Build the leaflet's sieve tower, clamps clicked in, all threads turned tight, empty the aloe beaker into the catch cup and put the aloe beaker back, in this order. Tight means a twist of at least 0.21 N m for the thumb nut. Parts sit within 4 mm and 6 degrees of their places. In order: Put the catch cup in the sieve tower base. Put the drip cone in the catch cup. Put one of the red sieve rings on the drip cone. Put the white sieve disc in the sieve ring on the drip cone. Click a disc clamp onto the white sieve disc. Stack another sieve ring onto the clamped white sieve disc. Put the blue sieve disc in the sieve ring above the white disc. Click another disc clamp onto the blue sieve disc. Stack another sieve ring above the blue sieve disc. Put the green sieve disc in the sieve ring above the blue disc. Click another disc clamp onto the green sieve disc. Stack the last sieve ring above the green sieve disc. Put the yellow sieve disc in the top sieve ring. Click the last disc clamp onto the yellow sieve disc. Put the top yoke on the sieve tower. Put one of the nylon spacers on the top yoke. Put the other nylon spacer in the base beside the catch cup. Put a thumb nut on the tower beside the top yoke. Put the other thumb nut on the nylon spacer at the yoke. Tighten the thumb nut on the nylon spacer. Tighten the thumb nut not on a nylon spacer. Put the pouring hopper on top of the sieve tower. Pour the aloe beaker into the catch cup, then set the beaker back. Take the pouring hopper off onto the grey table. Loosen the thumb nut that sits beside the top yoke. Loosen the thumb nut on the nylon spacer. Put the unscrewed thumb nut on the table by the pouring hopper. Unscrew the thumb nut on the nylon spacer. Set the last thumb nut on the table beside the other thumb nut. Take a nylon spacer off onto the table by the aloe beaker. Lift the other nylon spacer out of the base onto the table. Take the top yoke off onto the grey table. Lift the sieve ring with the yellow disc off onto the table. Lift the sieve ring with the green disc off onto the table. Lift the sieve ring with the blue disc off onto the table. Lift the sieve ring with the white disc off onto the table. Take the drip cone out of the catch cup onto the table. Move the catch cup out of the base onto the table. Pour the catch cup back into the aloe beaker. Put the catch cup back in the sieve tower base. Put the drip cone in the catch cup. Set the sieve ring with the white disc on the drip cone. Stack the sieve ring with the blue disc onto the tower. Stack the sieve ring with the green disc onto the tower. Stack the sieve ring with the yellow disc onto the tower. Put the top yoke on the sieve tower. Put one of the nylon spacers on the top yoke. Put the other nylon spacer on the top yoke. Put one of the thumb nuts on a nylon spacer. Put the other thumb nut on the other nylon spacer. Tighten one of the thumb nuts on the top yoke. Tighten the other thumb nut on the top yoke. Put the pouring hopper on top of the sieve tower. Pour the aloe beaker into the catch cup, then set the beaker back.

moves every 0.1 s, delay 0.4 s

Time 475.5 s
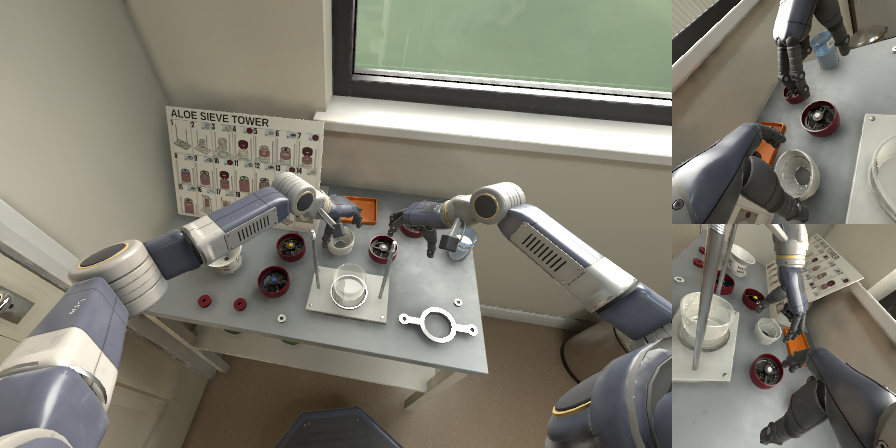C551 R543644355500600500423500563090t515494624i524599626m506599625r490540566l479539559e609593276 L501651367499600500424499435092t515507624i524400625m506400625r490459566l479461559e422592301 E495552

hold
hold
hold
L499506499
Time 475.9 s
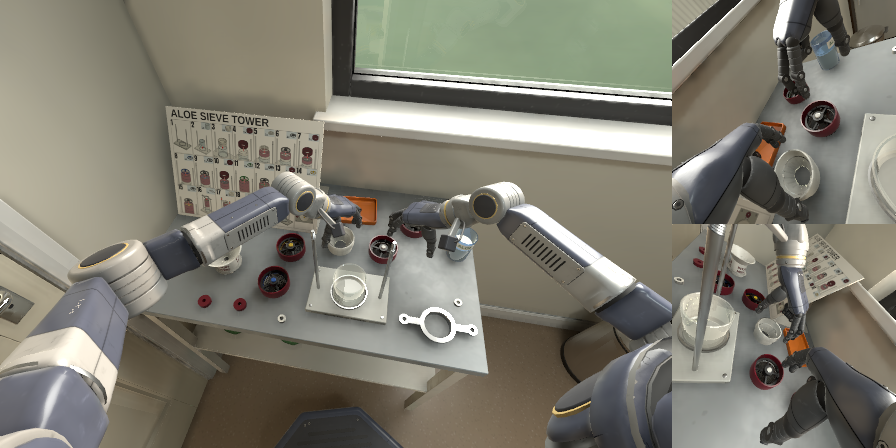C551 R543644355500600500423500563090t515494624i524599626m506599625r490540566l479539559e609593276 L501651367499600500424499435092t515507624i524400625m506400625r490459566l479461559e422592301 E495552

L498512499501500499500
L498514499
L498511499
L499506499
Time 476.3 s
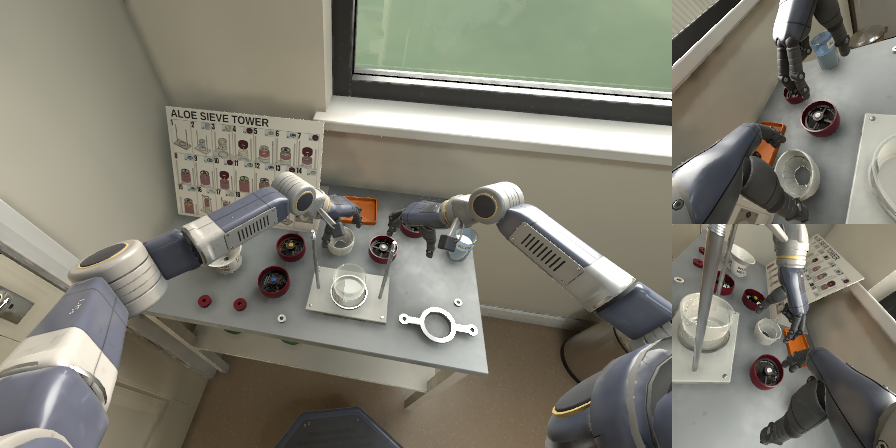C551 R543644355500600500423500563090t515494624i524599626m506599625r490540566l479539559e609593276 L501651367499600500424499435092t515507624i524400625m506400625r490459566l479461559e422592301 E495552

hold
L500499499
hold
Rt500499500i500501500m500501500 Lt500495500i500505500m500505500
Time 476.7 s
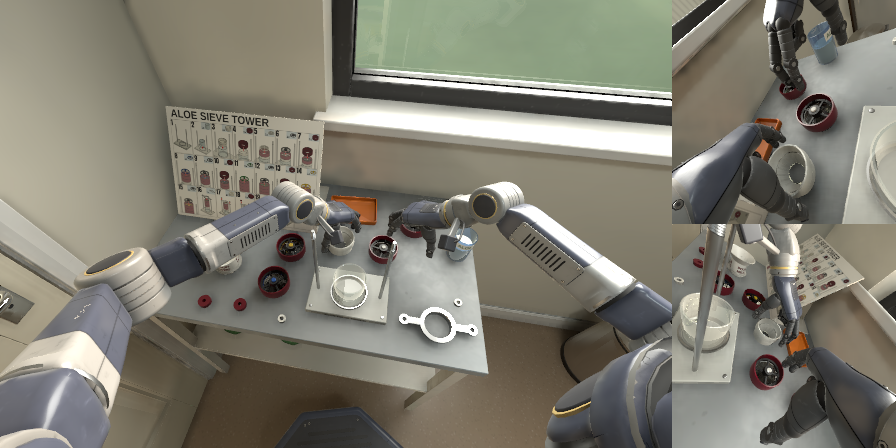C551 R543644355500600500423500563090t515494624i524599626m506599625r490540566l479539559e609593276 L501657367500600500424500435092t515507624i524400625m506400625r490459566l479461559e423595299 E495552

R499498499 L499500499t500488500i500513500m500512500
Lt500488500m500512500
Lt500497500i500501500m500502500r500500499
Lt500493500i499503500m500503500r500500498l500500498
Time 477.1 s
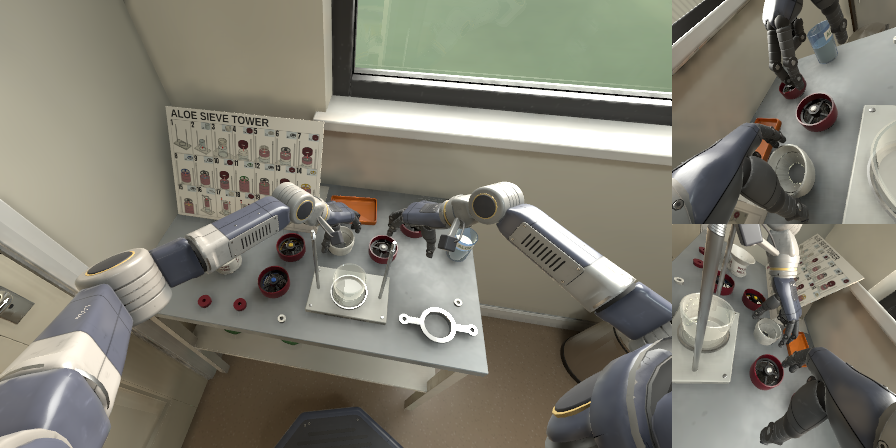C551 R543644355500600500423500563090t515494624i524599626m506599625r490540566l479539559e609593276 L501657367500600500424500435092t515507624i524400625m506400625r490459566l479461559e423595299 E495552

Lt500488501i499505501m500505500r500500497
Lt500487500i499507500m500507500r500500497l501500497
L499497499i500507500m500507500r500500497
L500494499500499500500r500500497l501499498
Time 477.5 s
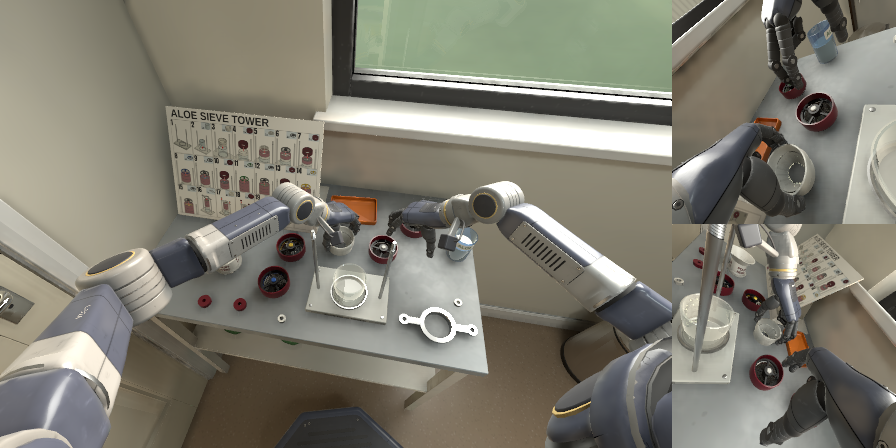C551 R543643355500600500423500563092t515493624i524600626m506600625r490540566l479539559e609593276 L501657367500600500424500435074t516498624i524409625m506409625r490459566l479461559e423595299 E495552

L502485497500497500500i500506500r500500497l500500498
L504476495500495500500l500500498
L508471493500492500500r500499497l500500498
L512469490500490500500e500488507
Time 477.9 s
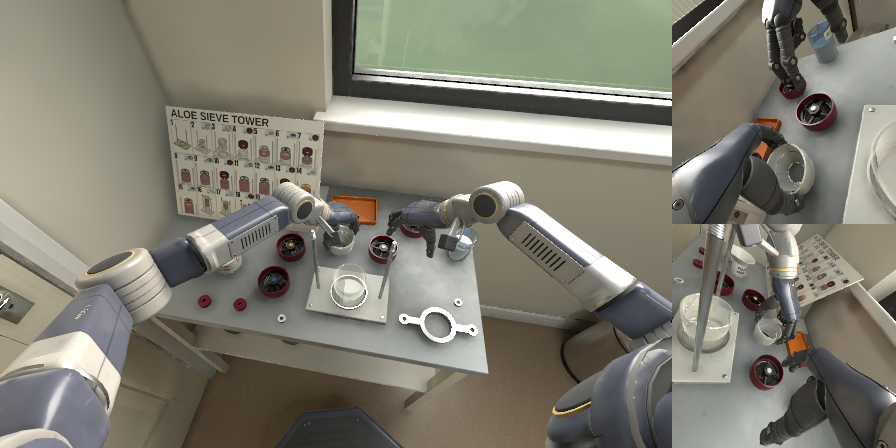C551 R543643355500600500423500563092t515493624i524600626m506600625r490540566l479539559e609593276 L501657367500600500424500435070t515495625i524411625m506411625r490460562l479460556e423595299 E495552

L513468486500489500500r500499497l500499498e501488507
L513469482500488500500e502491506
L511472476500488500500e502495504
L508475470500488500500t501488500r500499499l500499499e502498502
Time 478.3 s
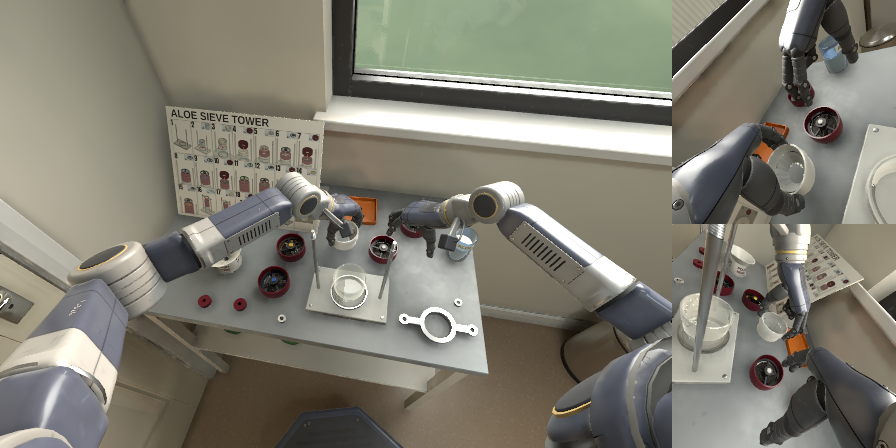C551 R543643355500600500423500563092t515493624i524600626m506600625r490540566l479539559e609593276 L504647365500600500431500428070t515496625i524411625m506411625r490459559l479460554e422592300 E495552

L503481463500487500500e500501499
L499488457500486500500e499506496
L494497455499485500500e498513492
L490505456499486500500e498515490
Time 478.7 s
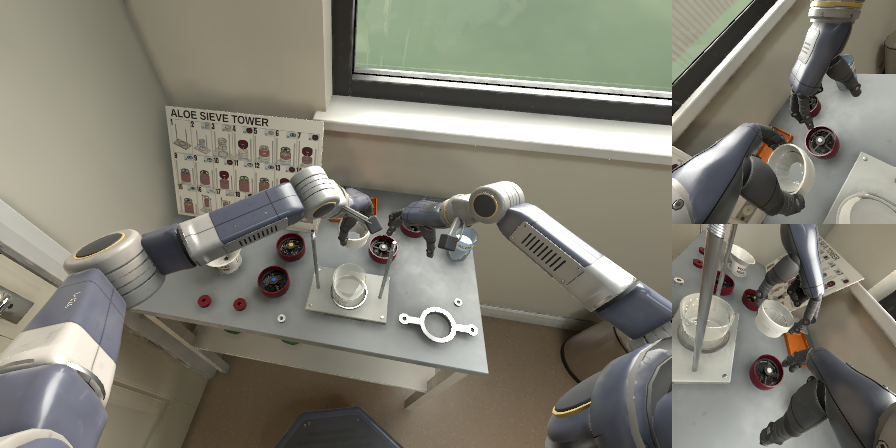C551 R543643355500600500423500563092t515493624i524600626m506600625r490540566l479539559e609593276 L509634357500600501444501417070t515496625i524411625m506411625r490459557l478459552e422588302 E495552

L490508466499490500500e497512491
L493507478499494500500
L496504489
hold
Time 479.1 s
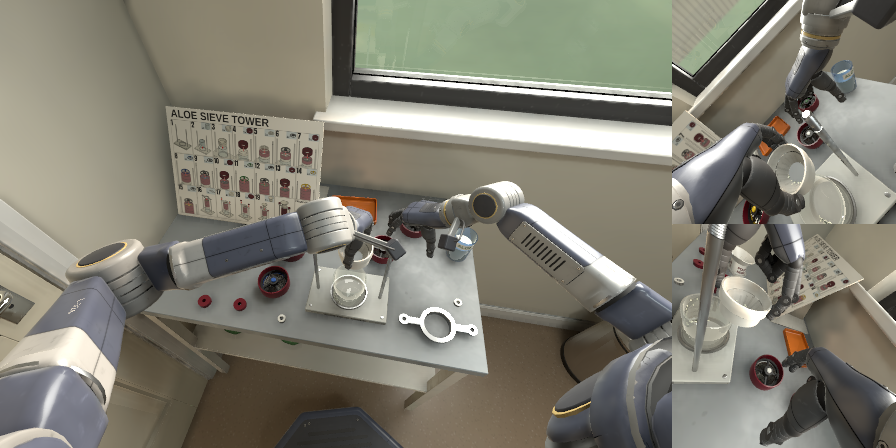C551 R543643355500600500423500563092t515493624i524600626m506600625r490540566l479539559e609593277 L508630339500600501463501407070t516496625i524411625m506411625r490458556l478458551e421591301 E495552

L499500498500500501500
hold
hold
hold
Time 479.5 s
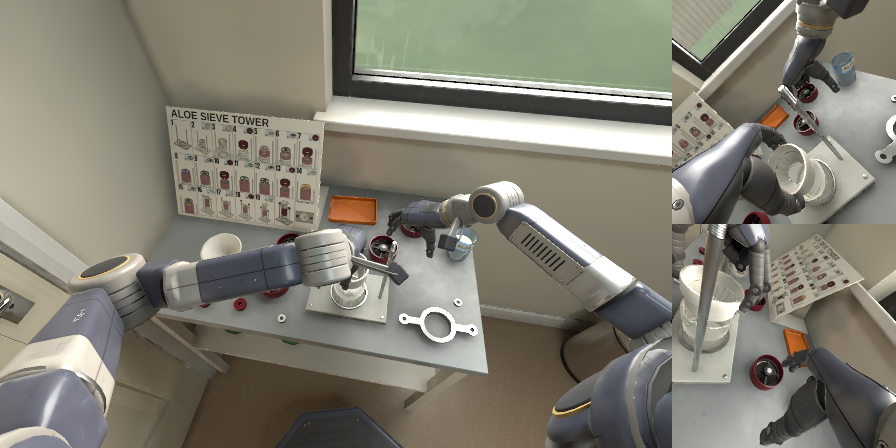C551 R543643355500600500423500563092t515493624i524600626m506600625r490540566l479539559e609593277 L506633331500600500471501404070t516496625i524411625m506411625r490458556l478458551e420596298 E495552

Le502507496
Le505520488
Le509528481
Le512528479
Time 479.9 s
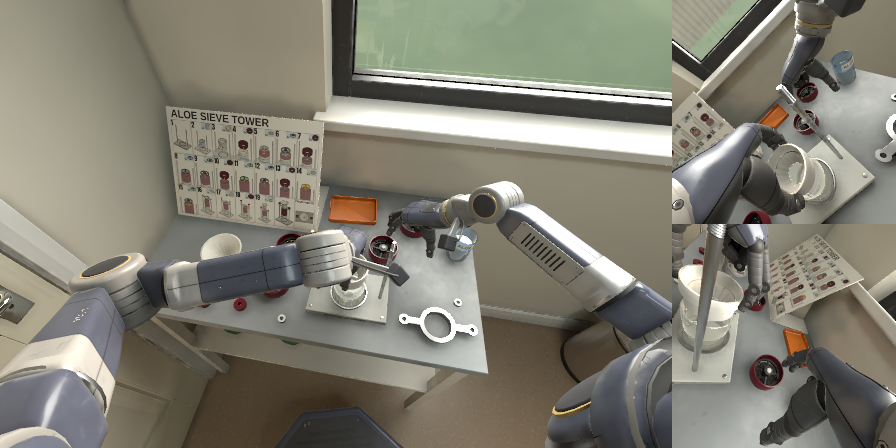C551 R543643355500600500423500563092t515493624i524600626m506600625r490540566l479539559e609593277 L506633331500600500471500404070t516496625i524411625m506411625r490458556l478458551e421595298 E495552

Le513526479
Le515525479
Le515522480
hold
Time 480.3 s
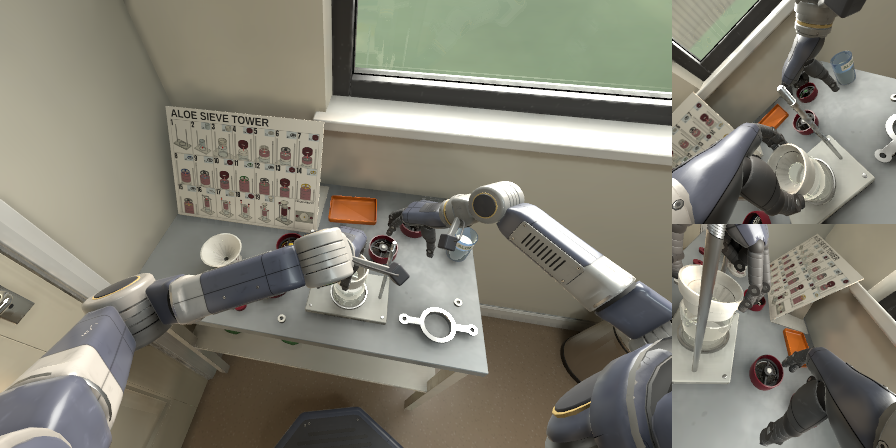C551 R543643355500600500423500563092t515493624i524600626m506600625r490540566l479539559e609593277 L506633331500600500471500404070t516496625i524411625m506411625r490458556l478458551e423603293 E495552

Le504505495
hold
hold
hold
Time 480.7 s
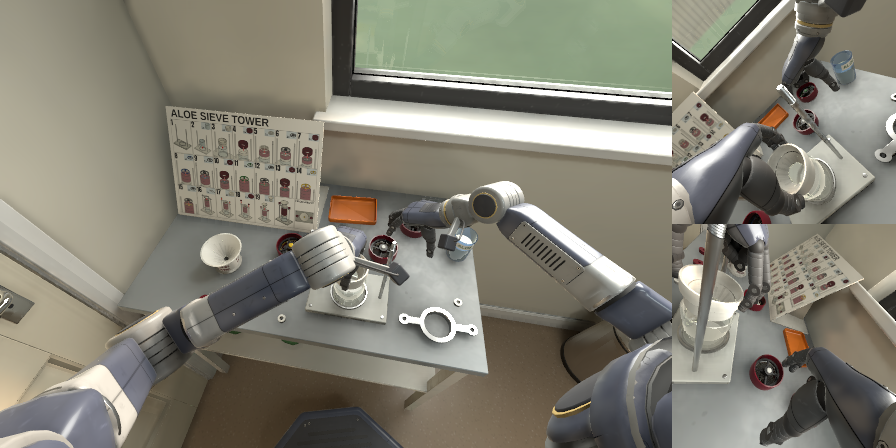C551 R543643355500600500423500563092t515493624i524600626m506600625r490540566l479539559e609593277 L506633331500600500471500404070t516496625i524411625m506411625r490458556l478458551e429613284 E495552

L499507499
L499515499
L499517499
L499514499
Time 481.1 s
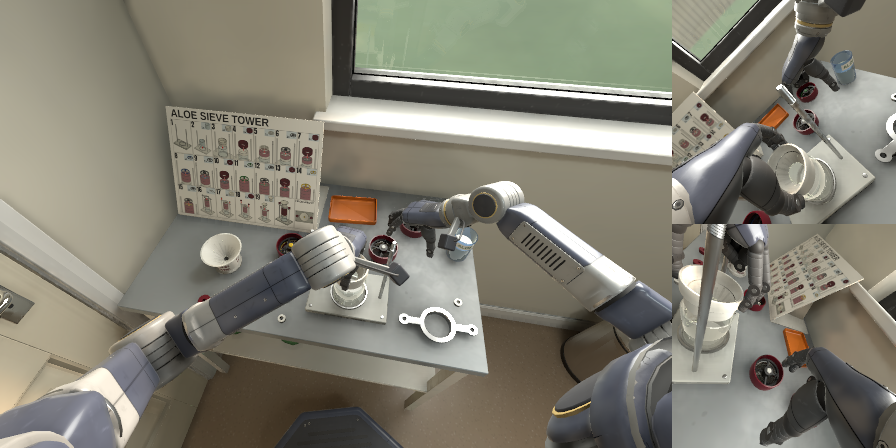C551 R543643355500600500423500563092t515493624i524600626m506600625r490540566l479539559e609593277 L506633331500600500471500404070t516496625i524411625m506411625r490458556l478458551e430615283 E495552

L499511499
L499508499
hold
hold
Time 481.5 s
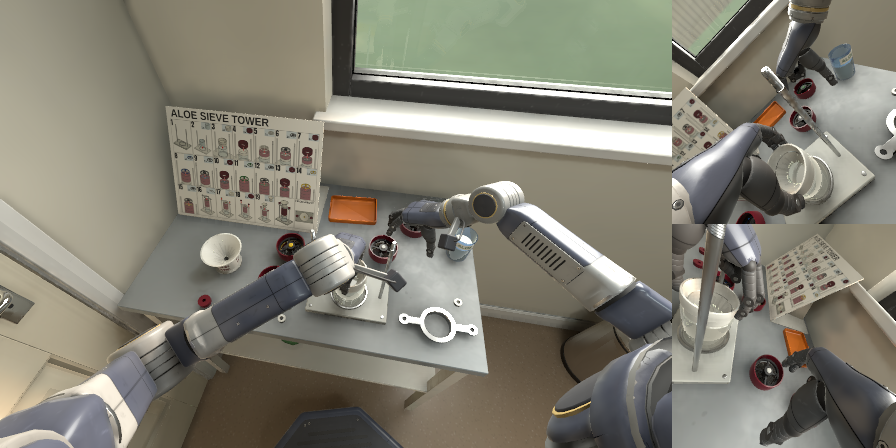C551 R543643355500600500423500563092t515493624i524600626m506600625r490540566l479539559e609593277 L506639331500600500471500404070t516496625i524411625m506411625r490458556l478458551e430617280 E495552

R493503501500498500500 Lt500491500i499504500m500504499r500499499
R485508504500495500500 L500500499t500497500i500501500m500501500r500499500
R475515510500492499500 L500498499t500501500i500499500m500499500r500501500
R469519514500490499500 L499494499t500502500i500498500m500498500r500501500
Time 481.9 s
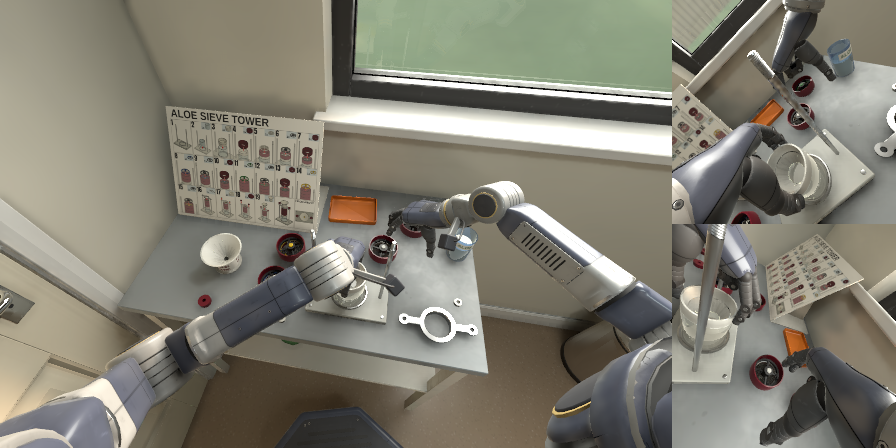C551 R543643355500600500423500563092t515493624i524600626m506600625r490540566l479539559e609593277 L506641331500600501471500404070t516496625i524411625m506411625r490458556l478458551e430618278 E495552

R474518511500491500500 L499483499t500503500i500497500m500497500
R484514506500494500500 L499470499t500504500i500496500m500496500e501488518
R493507502 L498458501500503500500t500508500i500490500m500491500r500501502l501502502e501482525
R498501500501499500500 L496452503500506500500t500507500i500492500r500501506l501503503e500479527
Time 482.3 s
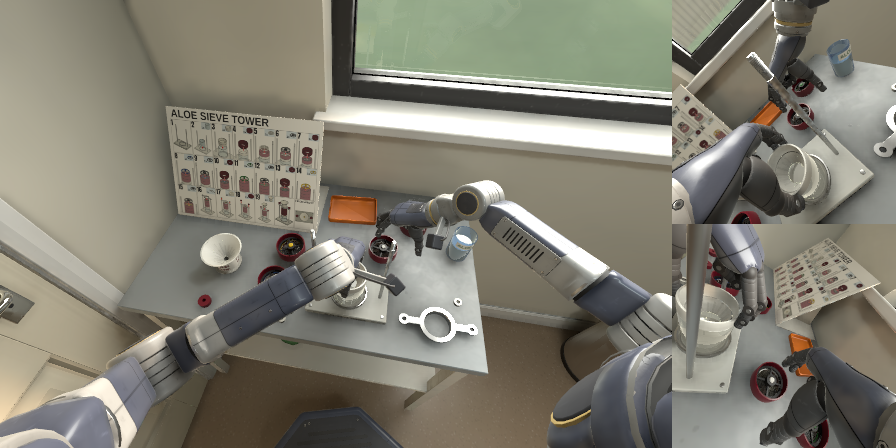C551 R535648359500600500417500556092t515493624i524600626m506600625r490540566l479539559e605594282 L506641331499600500471500404072t515497624i524410625m506410625r490458556l478458551e430618278 E495552

L494454506500508500500r500501505l501502506e498479524
L489462509500508500500l500500504e494481518
L478477510500508500500r500500502l500500503
L466491510500508500500r500500502l500500502
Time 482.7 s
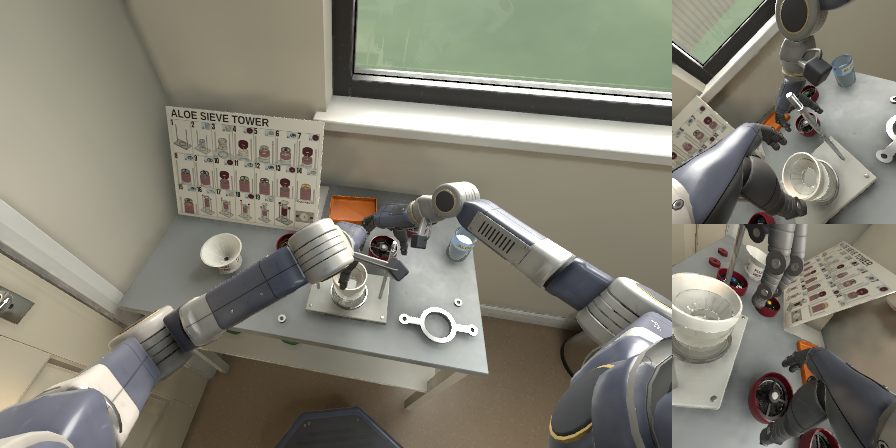C551 R529653361500600499413501550092t515493624i524600626m506600625r490540566l479539559e599596289 L505627331500600500468500405086t515504625i524402625m507403625r490459557l478459552e430613284 E495552

L458504509499509499500
L455514508500509499500r500500502l500500502
L456521506500509500500r500500502
L460526503500510500500r500500502
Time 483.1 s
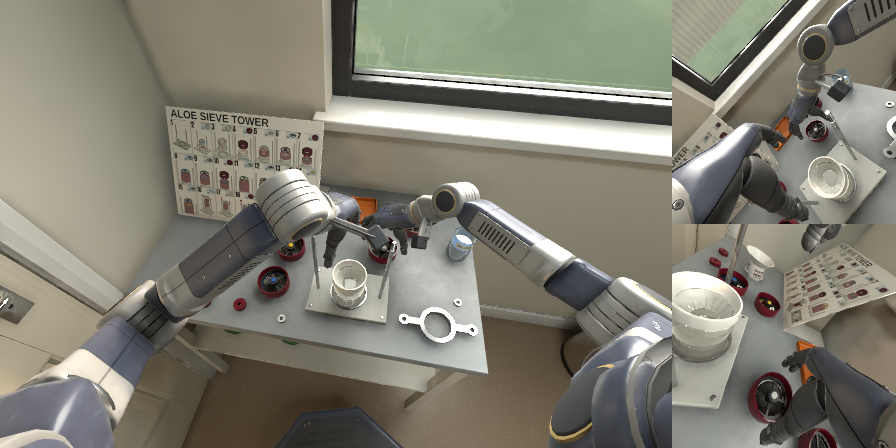C551 R529653361500600500413500549092t515493624i524600626m506600625r490540566l479539559e599596289 L498613335499600501457500410092t515506624i524400625m507400625r490459562l478461557e427606291 E495552

L465532501500510500500e486514464
L470536500500509500500
L474539498500509500500
L478542496500510501500
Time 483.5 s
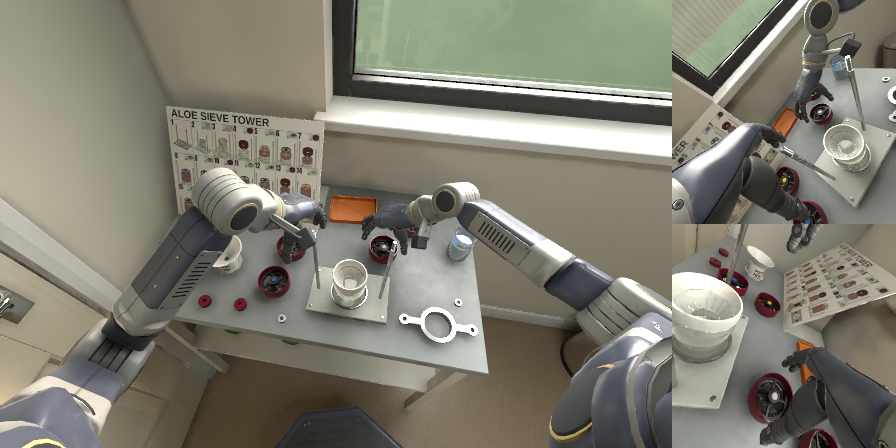C551 R529653361500600500413500549092t515493624i524600626m506600625r490540566l479539559e599596289 L480620339500600500445500417092t515506624i524400625m506400625r490460565l478461559e416612279 E495552

L481542495500510501500
L483539495501509500500
L487530496501507500500
L492520497500504500500
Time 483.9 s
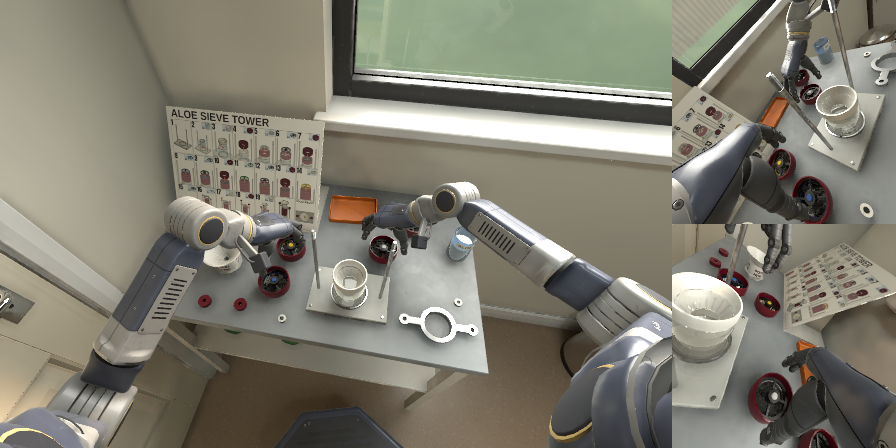C551 R529653361500600500413500549092t515493624i524600626m506600625r490540566l479539559e599596289 L467637339501600500433500425092t515506624i524400625m506400625r490459565l478461559e413618263 E495552

L496509498500502500500
L498502499
hold
hold
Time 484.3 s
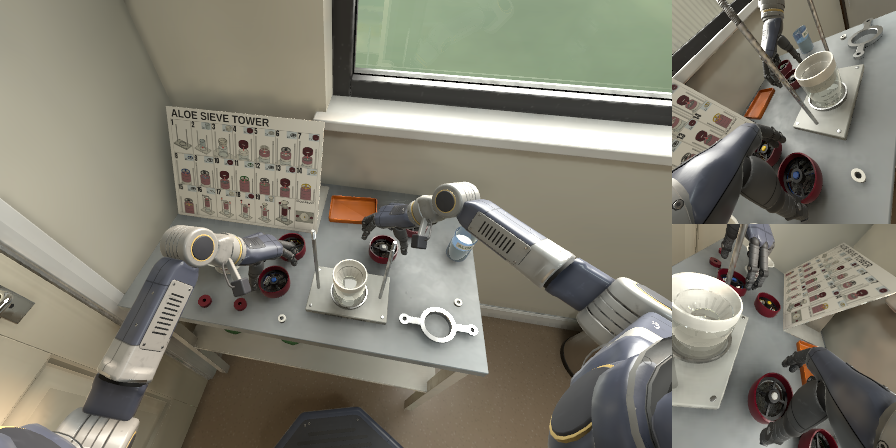C551 R529653361500600500413500549092t515493624i524600626m506600625r490540566l479539559e599596289 L461652337501600500425500434092t515506624i524400625m506400625r490459566l478461559e416623253 E495552

hold
R500506499
R500512499
R500514498e497503501
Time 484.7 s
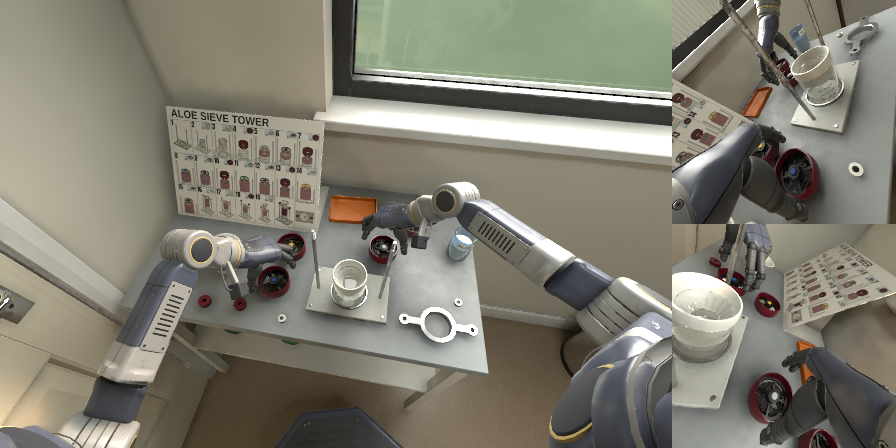C551 R529653361500600500413500549092t515493624i524600626m506600625r490540566l479539559e599596289 L460653337501600500424501435092t515506624i524400625m506400625r490459566l478461559e416623252 E495552

R500512498
R500506499
hold
hold
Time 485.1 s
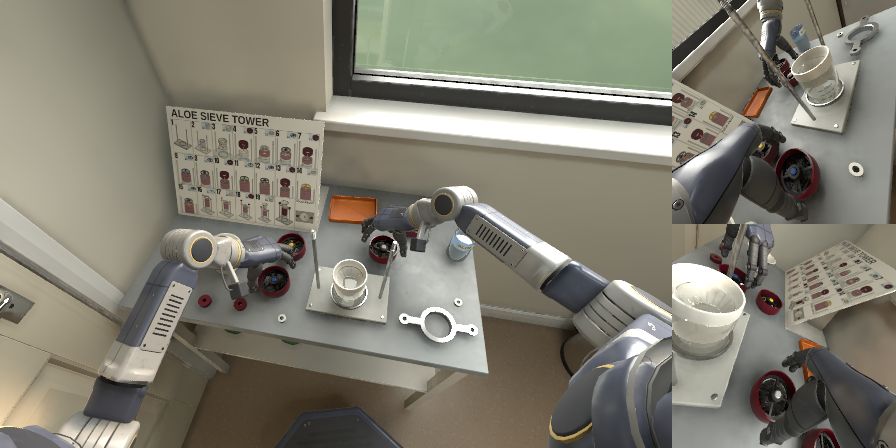C551 R529657361500600500413500549092t515493624i524600626m506600625r490540566l479539559e599597289 L460653337501600500424500435092t515506624i524400625m506400625r490459566l478461559e416623252 E495552

hold
hold
hold
hold
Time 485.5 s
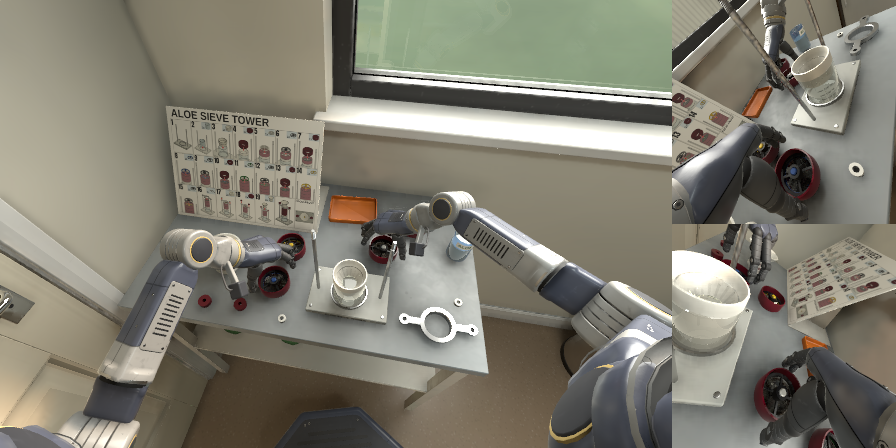C551 R529659361500600500413500549092t515493624i524600626m506600625r490540566l479539559e598598288 L460653337501600500424500435092t515506624i524400625m506400625r490459566l478461559e416623252 E495552

hold
R501500500t500508500i500492500m500491500
Rt500512500i500489500m500487500
R500500499t500511500i500490500
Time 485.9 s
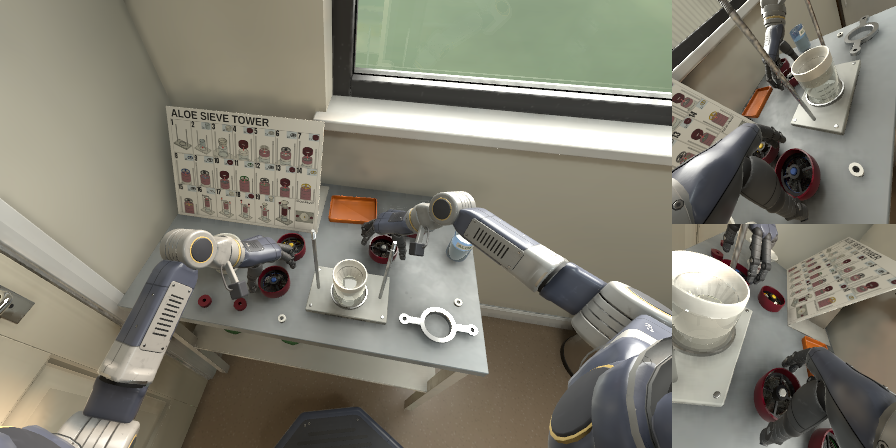C551 R529659361500600500413500549092t515493624i524600626m506600625r490540566l479539559e598598288 L460653337501600500424500435092t515506624i524400625m506400625r490459566l478461559e416623252 E495552

Rt500503499i500497499m500495500
Rt500498500i500501500m500500501
Rt500505500i499500500m500498500
R499498499t500511501i500497501m500496500r500500498l500501498
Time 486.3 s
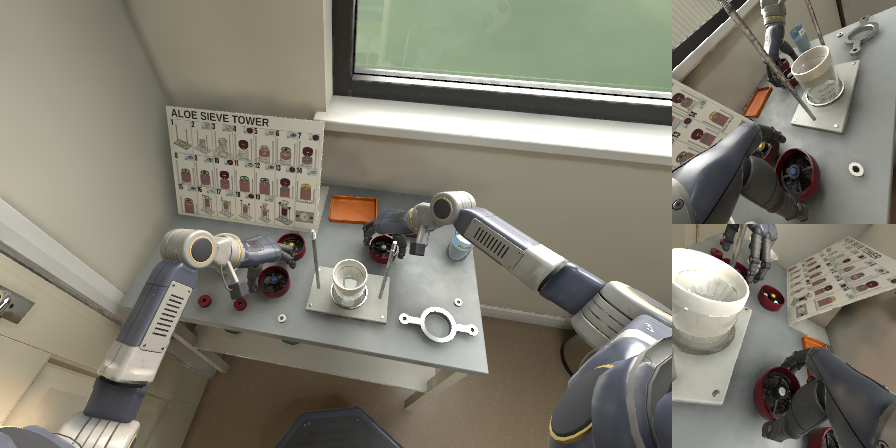C551 R530659361500600500413500549073t515502625i524591626m506590625r490540566l479539559e598598288 L460653337501600500424500435092t515506624i524400625m506400625r490459566l478461559e416623252 E495552

R500494499t500514500i500494500m500493499r500500497l501500497
R501482501500503500500
R502471502500508500500m500492499r500500497l501501497
R504462505500512500500i499495500r500500497l501500497
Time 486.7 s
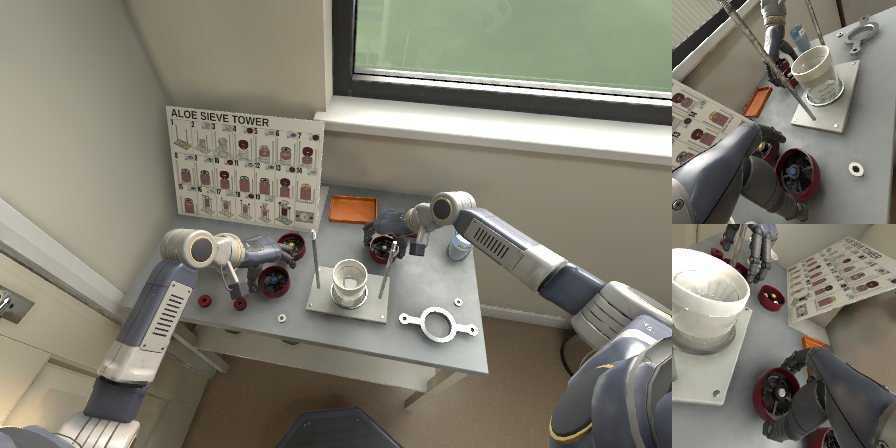C551 R530660361500600500413500549072t515503624i523590626m506589626r490540566l479539559e598598288 L460653337501600500424500435092t515506624i524400625m506400625r490459566l478461559e416623252 E495552

R506456509500516500500t501511500e510480506
R507453510500517500500r500500497l500500498e509478508
R505453509500517500500e507479509
R500457503500516501500e504481509
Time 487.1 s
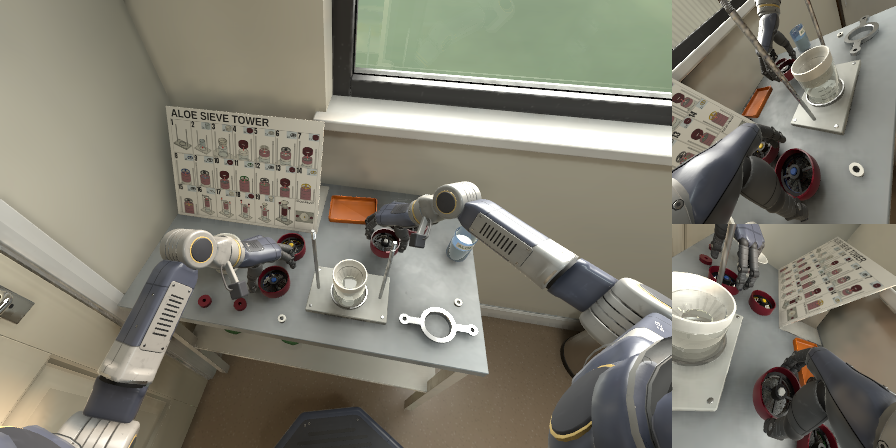C551 R530651362500600500417500556069t515504624i524589625m506589625r490540562l479540556e600596288 L460653337501600500424500435092t515506624i524400625m506400625r490459566l478461559e416623252 E495552

R493462496500514501500m500493499r500501498l500501498
R486469489499513500500
R482475484499512500500
R479482481500512500500t500512500r500501499l500501499
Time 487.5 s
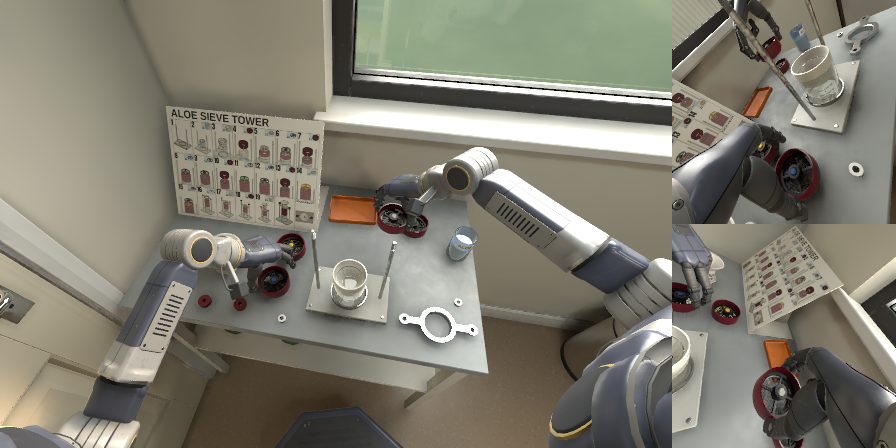C551 R533631367500600500434500575069t515504624i523589625m506588625r490540559l479540553e604587291 L460653337501600500424500435092t515506624i524400625m506400625r490459566l478461559e416623252 E495552

R477486479500512500500
R476489476500512500500e489495515
R476491475500512500500t499512500m500494500r499501499
R477496473500513500500
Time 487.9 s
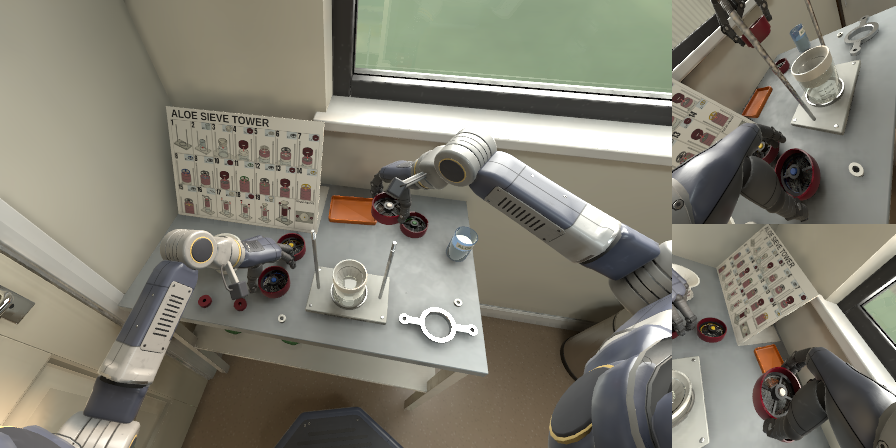C551 R527619362500600500449500586069t516504624i523589625m506588625r490541557l479541552e604582295 L460653337501600500424500435092t515506624i524400625m506400625r490459566l478461559e416623252 E495552

R477501472499513500500
R479509470499514500500
R482517469500514500500e477511512
R487525470500515500500e479516507
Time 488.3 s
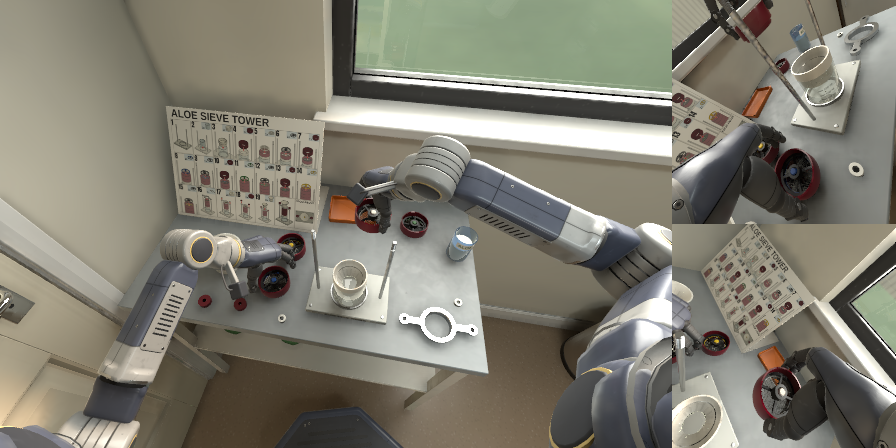C551 R517614352500600500466500594069t515504624i523589625m506588625r490542556l478541551e600580300 L460653337501600500424500435092t515506624i524400625m506400625r490459566l478461559e416623252 E495552

R492531472499515500500e480520502
R495527478499512500500
R496517486500508500500
R498508493500504500500
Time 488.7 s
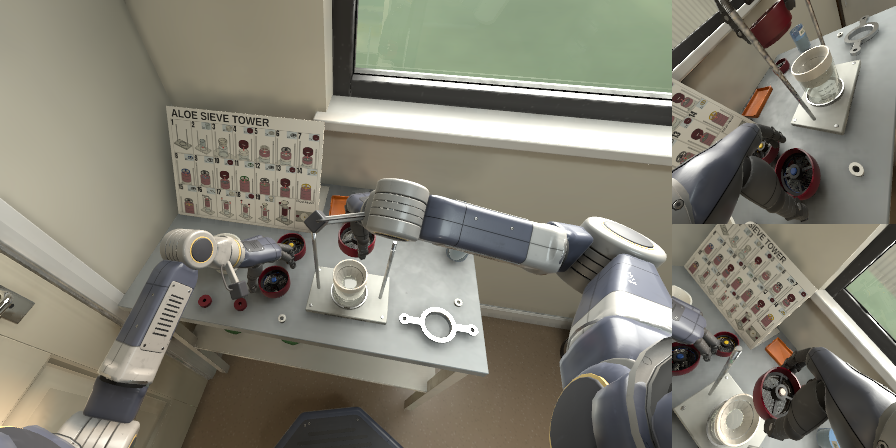C551 R509620339500600500487500599069t515504624i523589625m506589625r490542556l478541551e591584306 L460653337501600500424500435092t515506624i524400625m506400625r490459566l478461559e416623252 E495552

hold
hold
Rt501511500m500493499r500501500
hold
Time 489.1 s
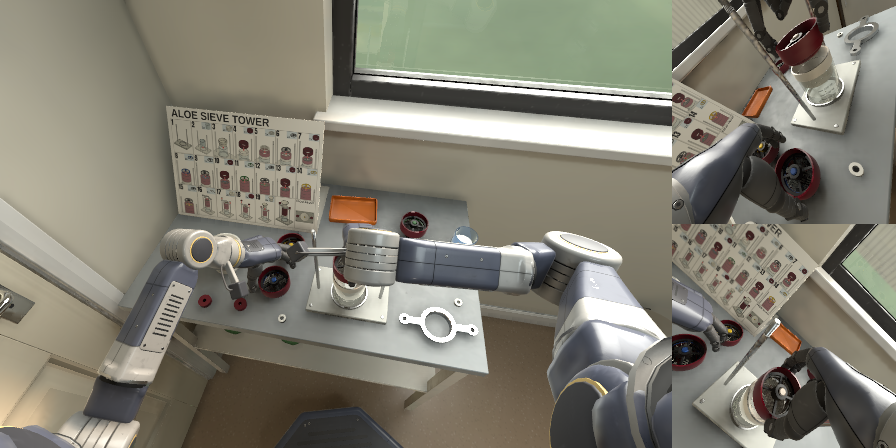C551 R506630331500600500503500600069t514504624i523589625m506589625r490542556l478541551e584592306 L460653337501600500424501435092t515506624i524400625m506400625r490459566l478461559e416623252 E495552

hold
R501507499 L500506499500500501500e498499501
R501514499 L501513499e500500499
R501513498 L501514499
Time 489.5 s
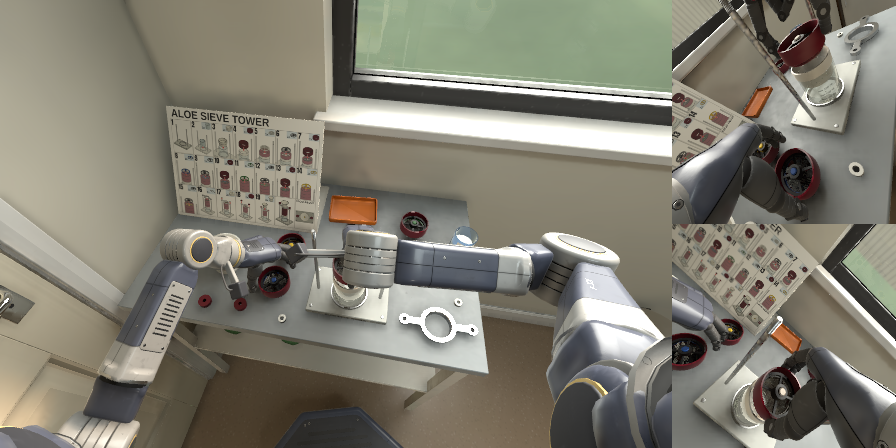C551 R506630331500600500503500600069t515504624i523589625m506589625r490542556l478542551e583592306 L460653337501600500424500435092t515506624i524400625m506400625r490459566l478461559e416623252 E495552

R501507498 L501511499
R500502499 L500506499
hold
L500500499
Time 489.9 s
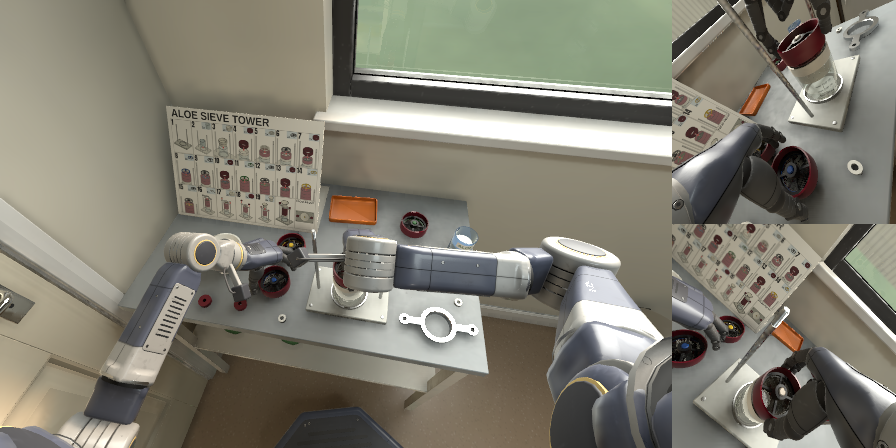C551 R507634331500600500503500600069t515504624i523589625m506588625r490543556l478542551e584593305 L461657337500600500424500435092t515506624i524400625m506400625r490459566l478461559e416623251 E495552

hold
Rt500509500i500497500m500495500 Lt500496500i500505500m500504500
Rt500503500i500499500m500498500 Lt500488500i500513500m500512500
R501499499t500499500i500501500m500501500 L500500499m500512500
